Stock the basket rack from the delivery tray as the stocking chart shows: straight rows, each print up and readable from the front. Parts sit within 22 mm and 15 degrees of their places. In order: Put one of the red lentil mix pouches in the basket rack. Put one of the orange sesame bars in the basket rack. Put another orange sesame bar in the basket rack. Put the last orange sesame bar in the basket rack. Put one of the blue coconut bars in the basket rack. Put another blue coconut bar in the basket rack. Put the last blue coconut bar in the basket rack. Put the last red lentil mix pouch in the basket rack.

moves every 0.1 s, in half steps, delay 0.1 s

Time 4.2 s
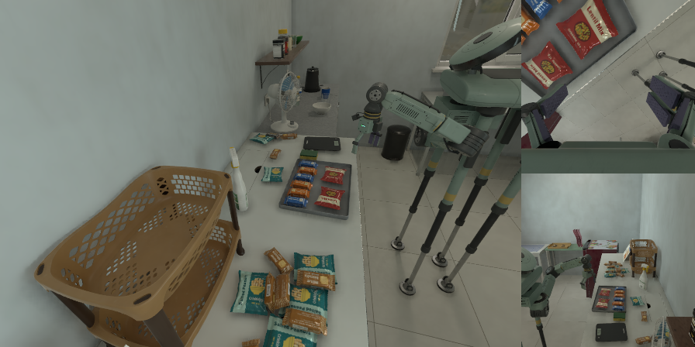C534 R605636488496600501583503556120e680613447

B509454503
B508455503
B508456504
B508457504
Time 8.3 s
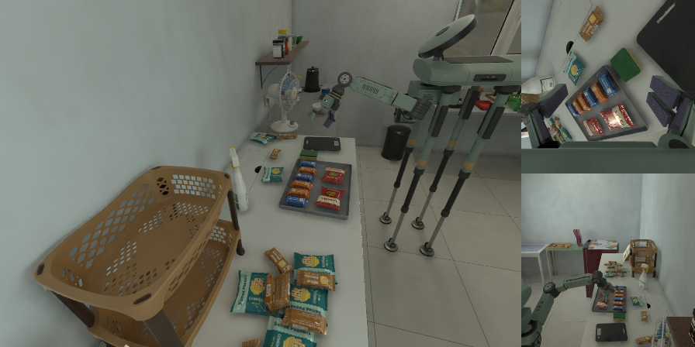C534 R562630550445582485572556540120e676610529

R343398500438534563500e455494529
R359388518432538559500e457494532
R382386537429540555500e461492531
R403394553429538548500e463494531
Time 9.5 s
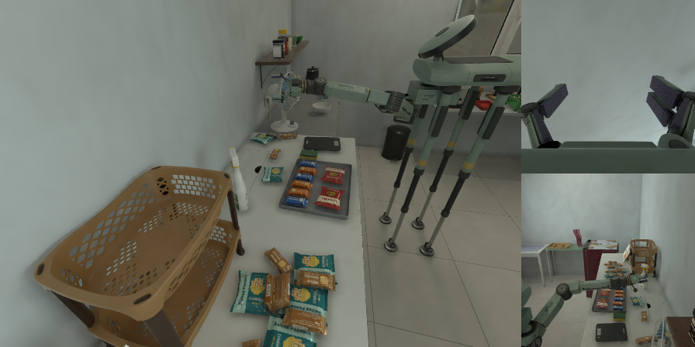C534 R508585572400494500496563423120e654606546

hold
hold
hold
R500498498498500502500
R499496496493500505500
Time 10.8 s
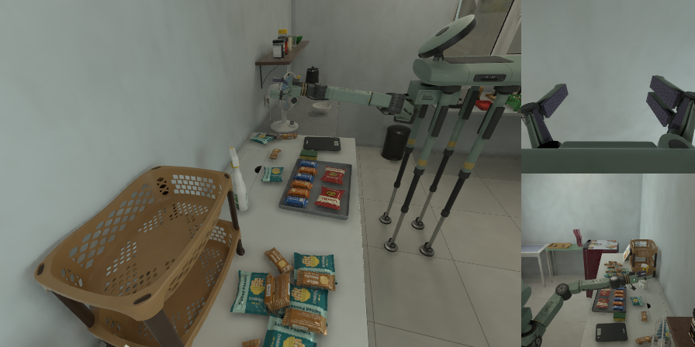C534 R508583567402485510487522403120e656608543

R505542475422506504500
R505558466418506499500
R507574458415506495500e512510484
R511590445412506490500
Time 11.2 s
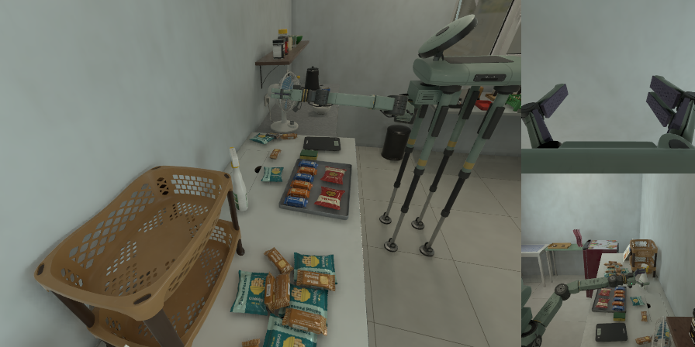C534 R509591561403491521483468407120e658610540

R515608430409506485500
R519618416406506478500e514514482
R527624397408504473500e514514482
R538630377409502467500e513508484
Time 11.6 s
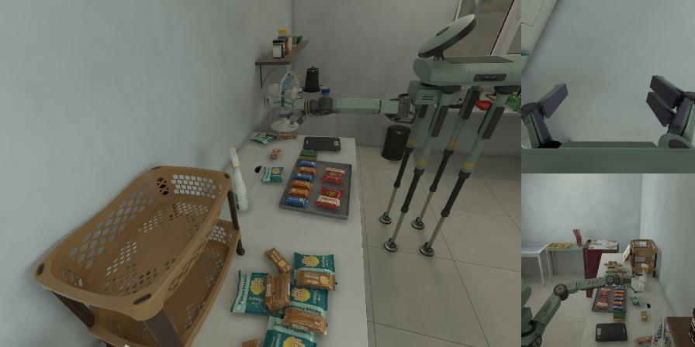C534 R512612548404515524474421445120e661613536

R549630361412502461500e515508485
R557618355417500458500e511508488
R569608345422496455500e513508486
R578592341428494454500e515506489
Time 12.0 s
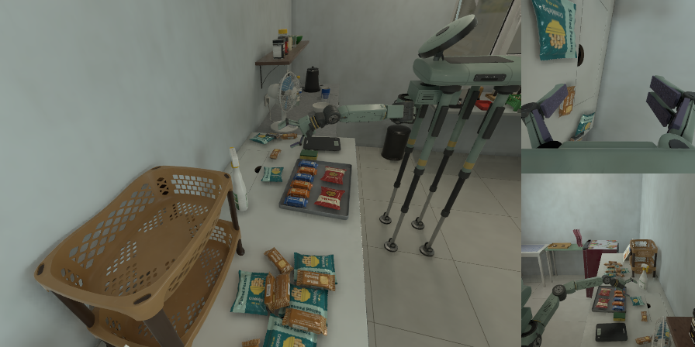C534 R522638521413549504451413500120e664616533

R586576342432494453500e512506490
R591562347438492452500e514510491
R590544363446492456500e510506492
R587530377453490460500e509504494
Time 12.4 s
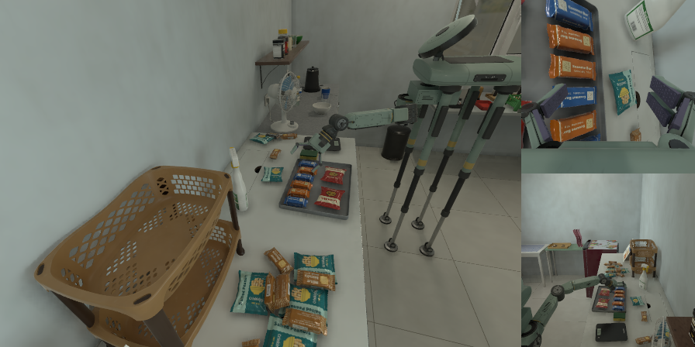C534 R540655489434569472426443535120e667618530

R582518390459490463500e508506493
R572510409466490468500e505504495
R561504425473492474500e505502497
R548500445480494479500e502500498
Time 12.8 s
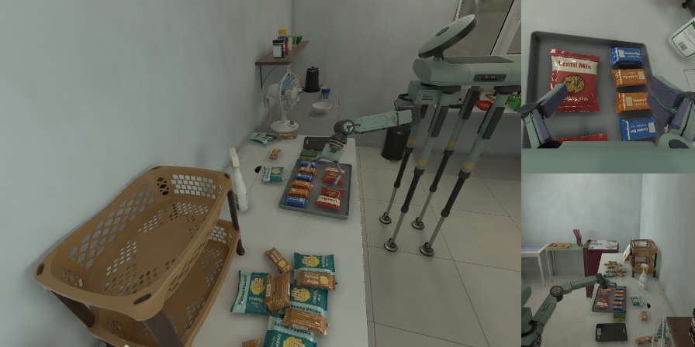C534 R557660465455572448412476542120e670619528

R534498464485496485500e502502498
R519498479491496492500
R506500493496498497500
hold
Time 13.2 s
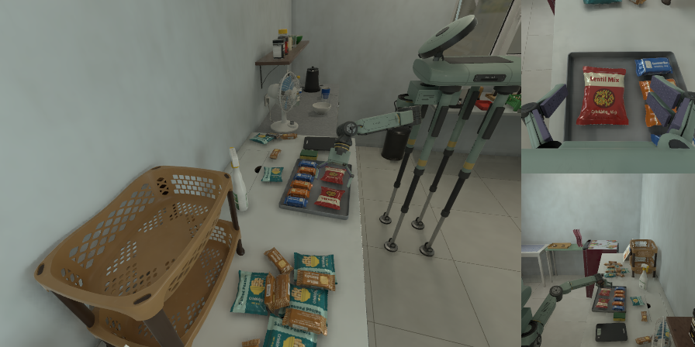C534 R565660457465571438409491541120e670619527

hold
hold
R496518491500500500490
R492538480500502500500
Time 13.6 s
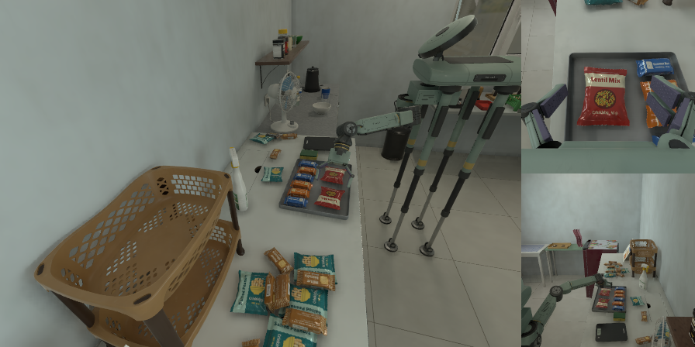C534 R565660457466570438409491541120e670619528

R491556476500504500500
R492556482
R494548491
R497536495
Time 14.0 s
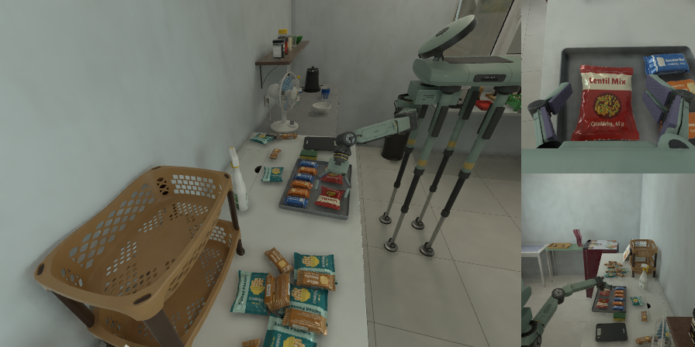C534 R563671452465571439410491542110e668626527

R500520498
hold
R500500500
hold
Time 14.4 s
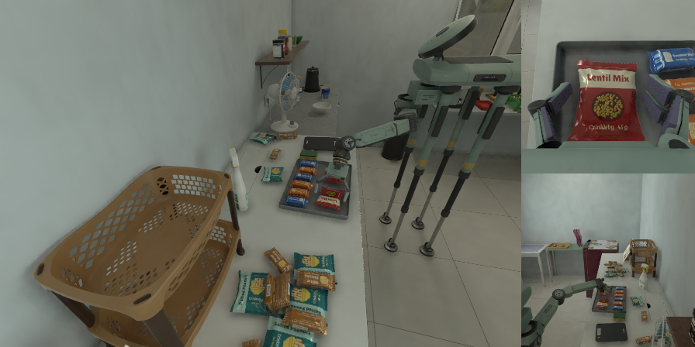C534 R563674452464570438410491542110e667628526

R500500500500500500460
R500500500500500500460
R500500500500500500460
R500500500500500500460
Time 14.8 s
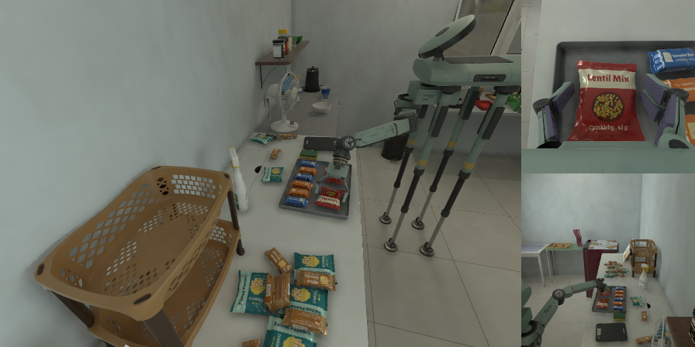C534 R563674452464570438410491542100e667628526

R500500500500500500460
R500500500500500500490
R500500500500500500490
R500502500500500500490
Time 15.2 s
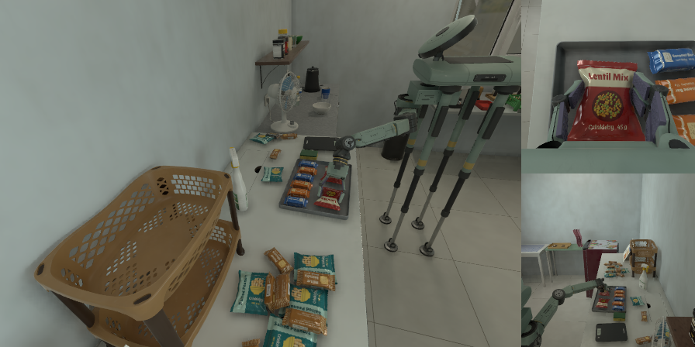C534 R563674452464570438410491542078e667628526

R500500500500500500490
R500500500500500500490
R500500500500500500490
R500502500500500500490
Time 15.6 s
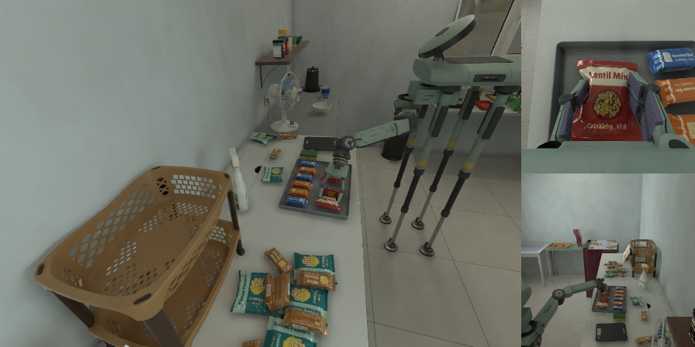C534 R563674452464570438410491542061e667628526

R500502500500500500491
hold
R500502498500500498490
R500502498500500498504
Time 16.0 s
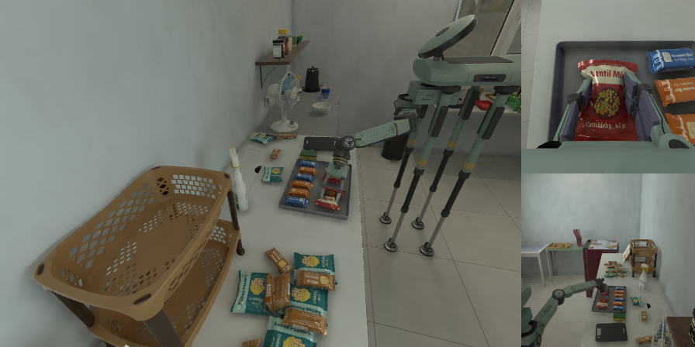C534 R563674452464570438410491542049e668628526

R500498500500500500505
R500484500
R500462500
R500436502500500500497
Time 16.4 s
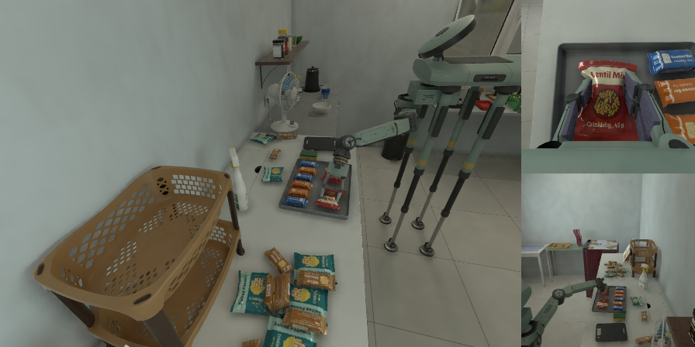C534 R563672452465570438410491542052e668627526

R501422504
R503422505
R505438507
R503462505
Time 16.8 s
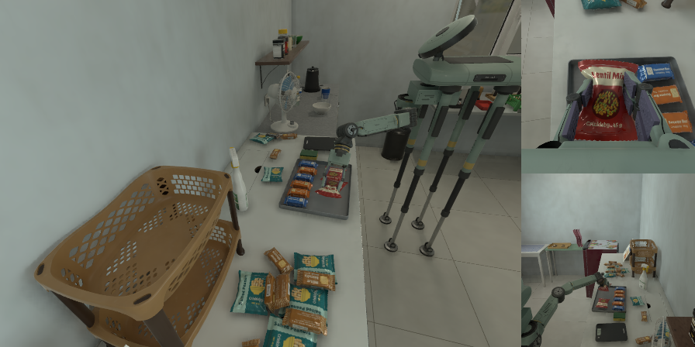C534 R563658453464570439410491542050e667622528

R502486502
hold
hold
hold
hold
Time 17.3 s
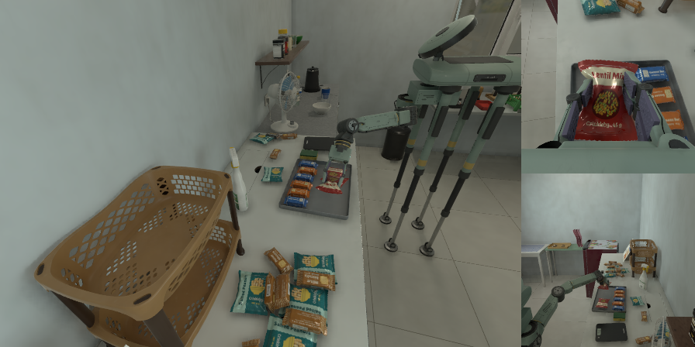C534 R564654453465570439410491542050e667620529

hold
hold
hold
hold
Re501512494
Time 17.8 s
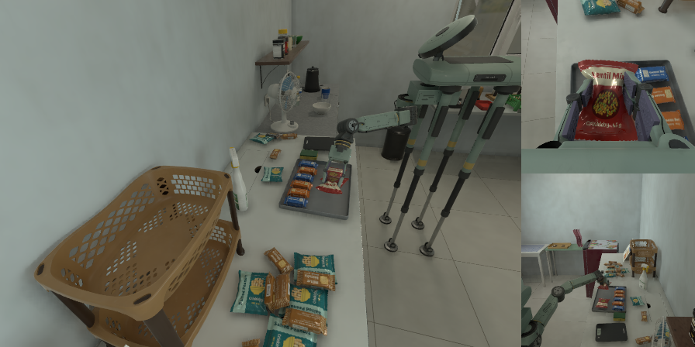C534 R564655453465570439410491542050e667620529

Re500524490
Re500534488
Re498536489
Re496536491
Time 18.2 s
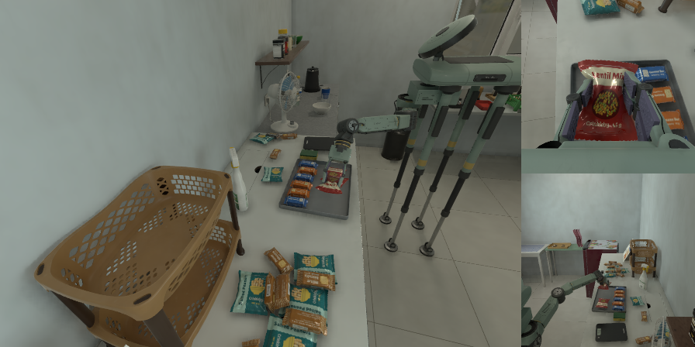C534 R564655453465571439410491542050e667624528

Re495538493
R498500500e491538496
R501488506e495524497
R502466519496498499500e504500499
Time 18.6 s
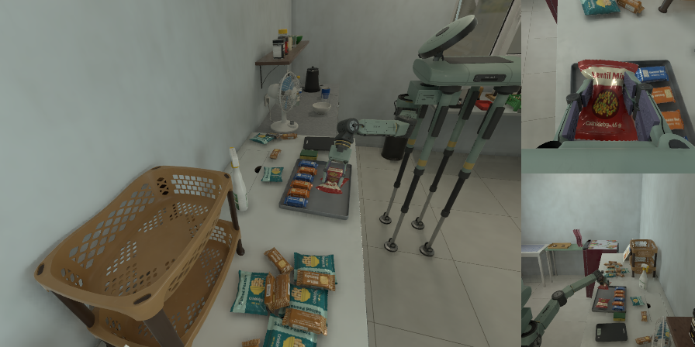C534 R564654453464571439410491542050e666632526

R507440536494496501500
R510424551492492500500
R513420564490490500500
R514422572490488498500
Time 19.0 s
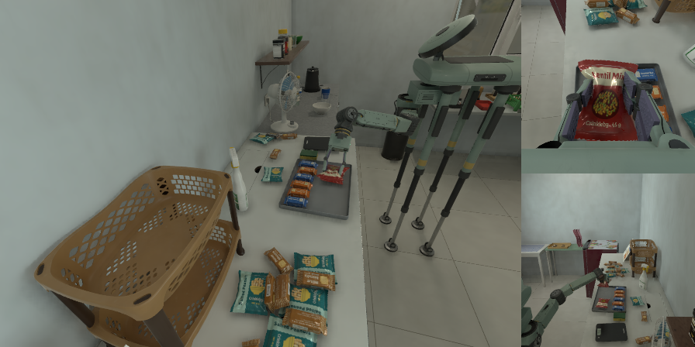C534 R565642461467568434408493539050e668629526

R514422581488488498500
R515428585488486498500
R515438585488486498500
R514446581489486496500
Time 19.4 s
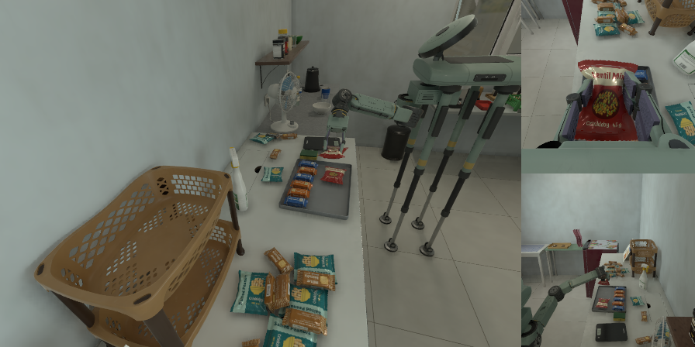C534 R568627478473562426405497532050e670619527

R512462562491490496500
R506482530
hold
hold
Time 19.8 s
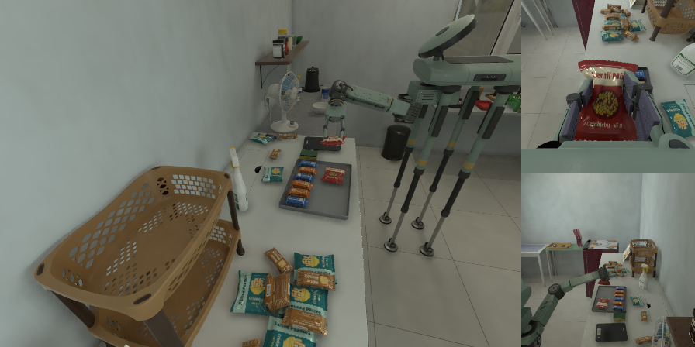C534 R570620488478558421404500527050e669614531

hold
hold
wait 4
B500501500
B500502500
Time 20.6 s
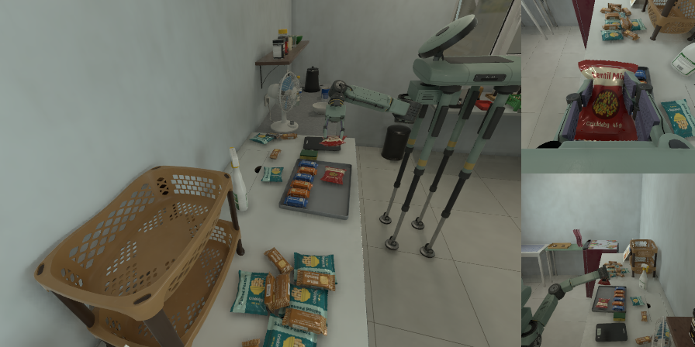C534 R570620488478558422404500526050e669614531

B500504500
B500506500
B500509500
B500511500
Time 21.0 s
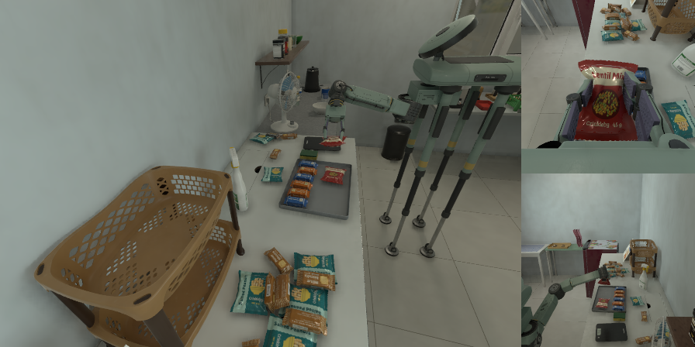C534 R570620486478558422404500526050e668614529

B500513500
B500514500
B500516500
B500518501
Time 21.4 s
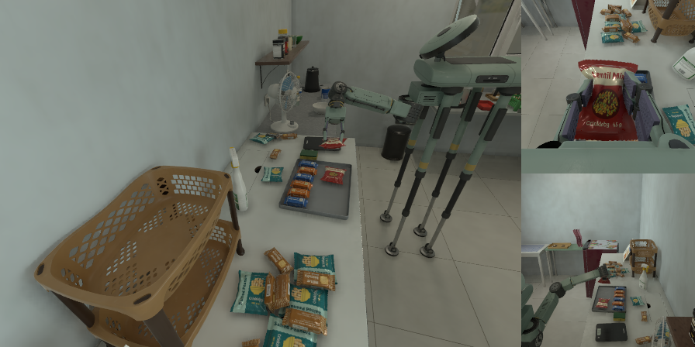C534 R568620482478558422404500526050e667614524

B500520501
B500522500
B500523500
B500525500
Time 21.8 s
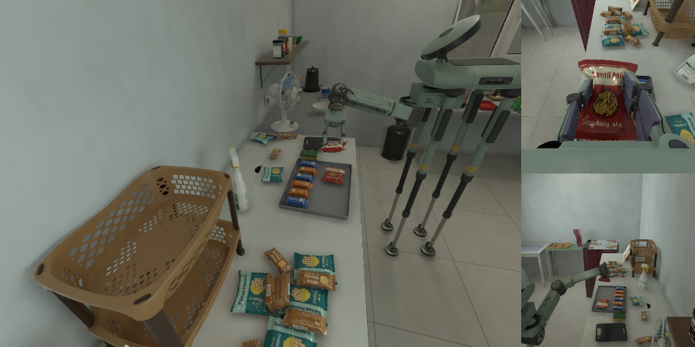C534 R566620473479558422404500526050e665614517

B500527501
B500529500
B500531500
B500532500
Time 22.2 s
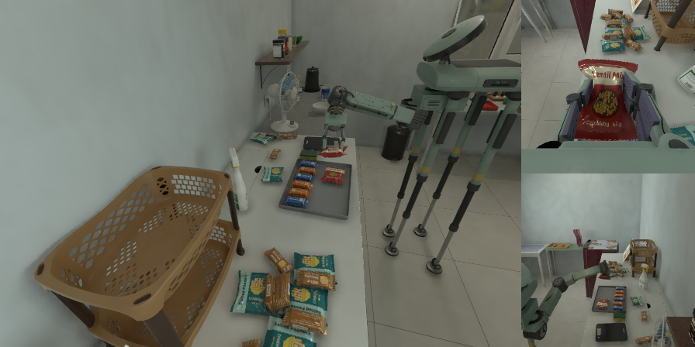C534 R564620463479558422403500526050e662614506

B500534501
B500535501
B500537501
B500538500
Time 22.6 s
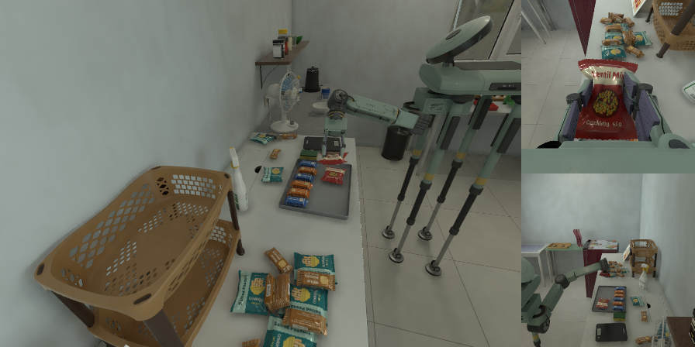C534 R560620449479558422403500526050e659614493

B500539500
B500540500
B500541501
B500543501
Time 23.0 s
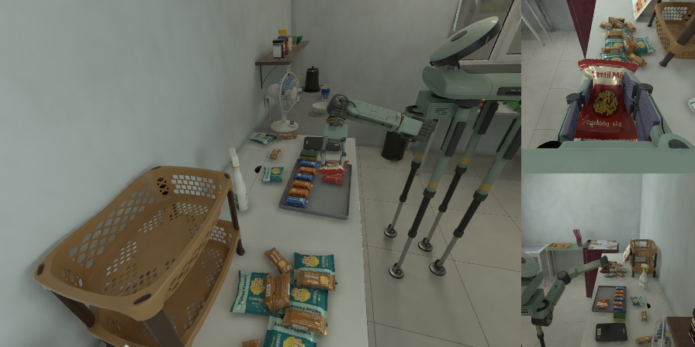C534 R556620434479558422403500526050e655614477

B499544501
B499545500
B500545500
B500547500
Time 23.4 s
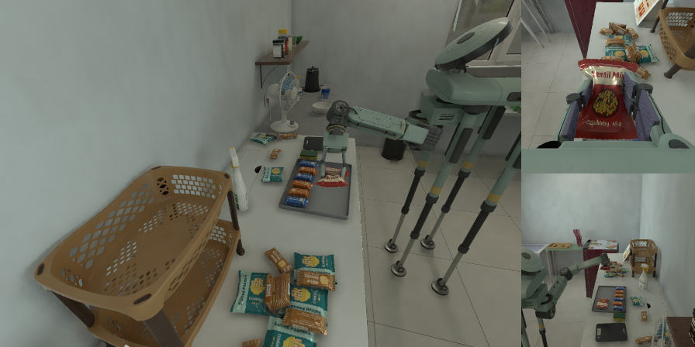C534 R552620416479558422403500526050e650614460

B500547501
B500547501
B500547501
R500500502 B500548500
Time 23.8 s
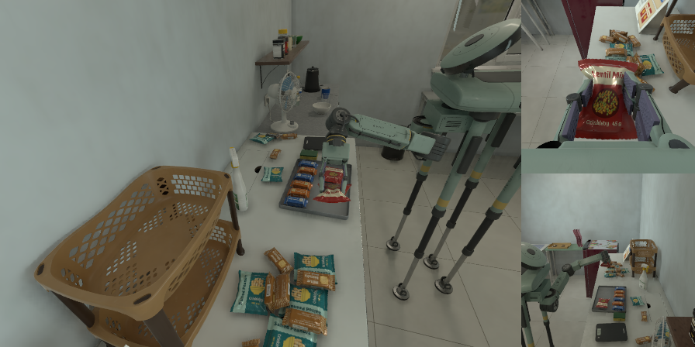C534 R547620397479558421403500526050e645614441

B500549501
B500549501
B500550501
B500549500
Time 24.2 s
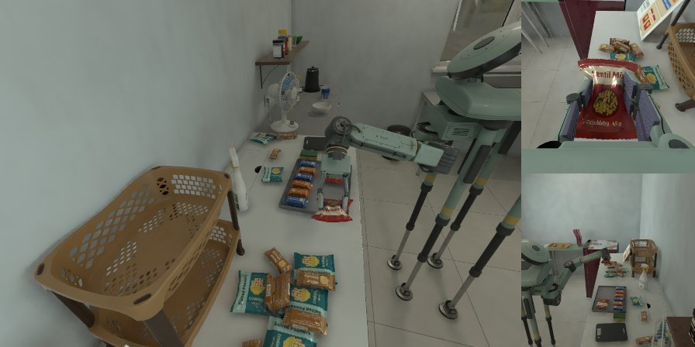C534 R542620378479558421403500525050e641614422

B500550500
B500550501
B500549501
B500549501
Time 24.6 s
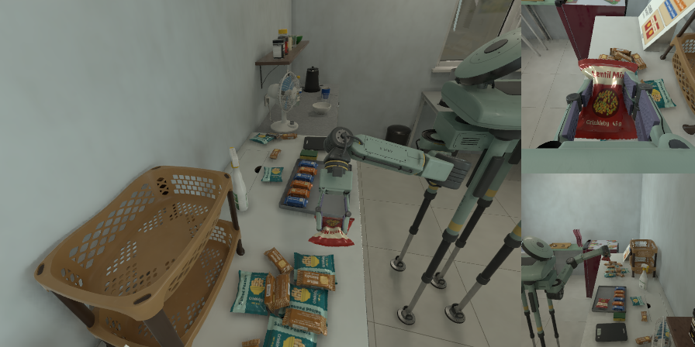C534 R537620358479558421403500525050e635614402

B500549500
B500549500
B500549501
B500547501
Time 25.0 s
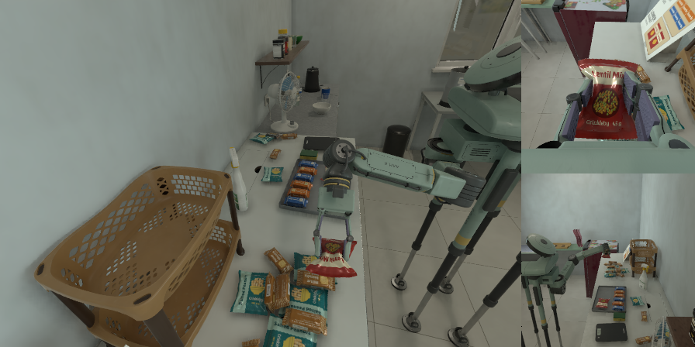C534 R532620338479558421403500525050e630614382

B499547501
B499547500
B500546500
B500545500
